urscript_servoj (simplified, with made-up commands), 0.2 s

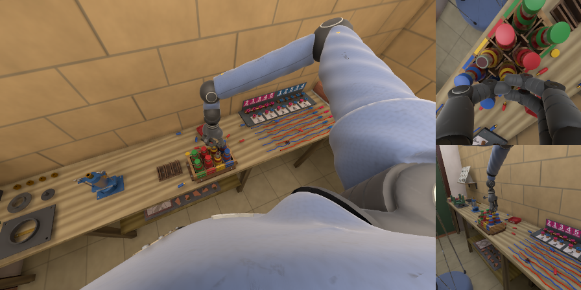R joints 87 33 -114 116 -68 -13 123, 605 -123 981, 0 0 -100, 67 74 0, 0, tips 0 -7 155, 15 2 157, -15 2 157. Torso joints 938. Base. Head -15 57. Camera 125 -23 1741, 52 -14 -84, -26 -97 0
servoj([1.5232, 0.5750, -1.9912, 2.0239, -1.1827, -0.2306, 2.1518])
rq_move(255)
set_thumb([0.000, -0.007, 0.155])
set_index([0.015, 0.002, 0.157])
set_middle([-0.015, 0.002, 0.157])
set_torso([0.938])
set_base([0.000, 0.000, 0.0000])
set_head([-0.2596, 0.9937])

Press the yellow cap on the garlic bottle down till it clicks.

servoj([1.5219, 0.5763, -1.9918, 2.0274, -1.1842, -0.2331, 2.1534])
set_thumb([0.000, 0.000, 0.152])
set_index([0.015, -0.002, 0.155])
set_middle([-0.015, -0.002, 0.155])
set_base([0.000, 0.000, 0.0004])
